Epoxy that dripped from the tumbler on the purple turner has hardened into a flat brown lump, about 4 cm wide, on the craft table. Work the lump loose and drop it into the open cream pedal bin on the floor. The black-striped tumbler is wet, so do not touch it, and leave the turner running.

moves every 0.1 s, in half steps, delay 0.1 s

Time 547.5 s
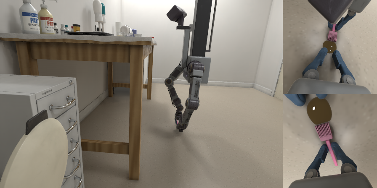C515 R597680645501600509400500508008e571578667 L595679621507558581600500492014e594592549

hold
hold
hold
hold
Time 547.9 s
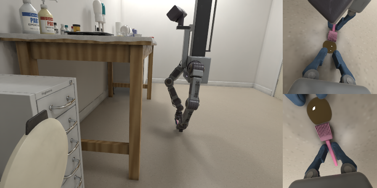C515 R597680645501600509400500508008e571578667 L595679621507558581600500492014e594592549

hold
hold
hold
hold
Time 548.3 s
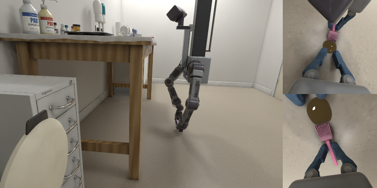C515 R597680645501600509400500508008e571578667 L595679621507558581600500492014e594592549

hold
hold
hold
hold
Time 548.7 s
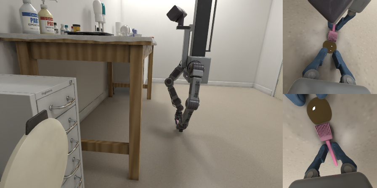C515 R597680645501600509400500508008e571578667 L595679621507558581600500492014e594592549

hold
hold
hold
hold
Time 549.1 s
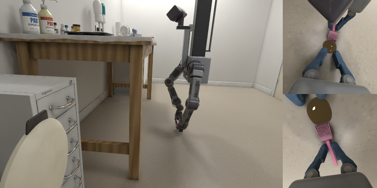C515 R597680645501600509400500508008e571578667 L595679621507558581600500492014e594592549

hold
hold
R498500490494500499500
R498500490491500500500
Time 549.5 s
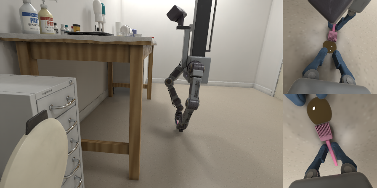C515 R597680645501600509400500508008e571578667 L595679621507558581600500492014e594592549

R496500494488500501500
R497498501488500501500
hold
R497496501496500500500
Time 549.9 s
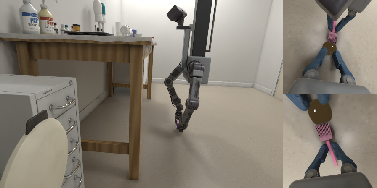C515 R597680644500600503400500508008e570578668 L595679621507557582600500492014e594592549

R497496501
R497494501
R497492503
R497492501
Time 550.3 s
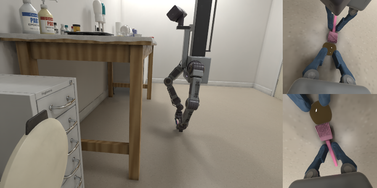C515 R597679643500600501400500508008e569577669 L595679621507557582600500492014e594592550

R497492501
hold
R499496502
hold
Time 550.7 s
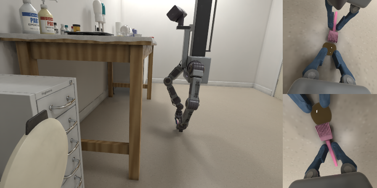C515 R597678643500600501400500508008e568576669 L595679621507557582600500492014e594592550

hold
hold
hold
hold
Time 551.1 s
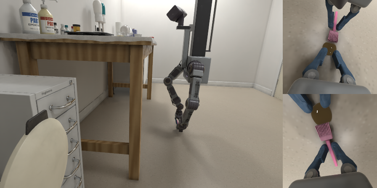C515 R597678643500600501400500508008e568576669 L595679621507557582600500492014e594592550

R496500505
R495500506e498502510
hold
hold
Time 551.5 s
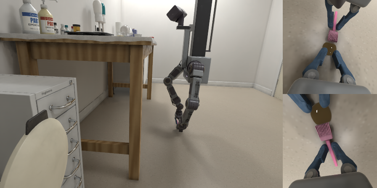C515 R597678643500600501400500508008e568576669 L595679621507557582600500492014e594592550

hold
hold
hold
hold
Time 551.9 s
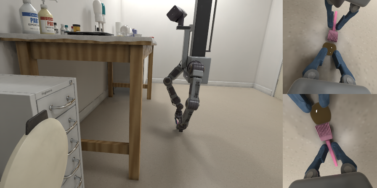C515 R596678643500600501400500508008e568576670 L595679621507557582600500492014e594592549

hold
hold
hold
hold
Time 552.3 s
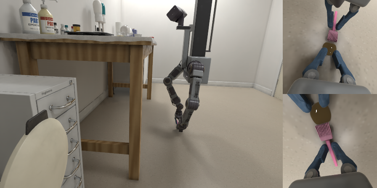C515 R596678643500600501400500508008e568576670 L595679621507557582600500492014e594592549

hold
hold
hold
hold
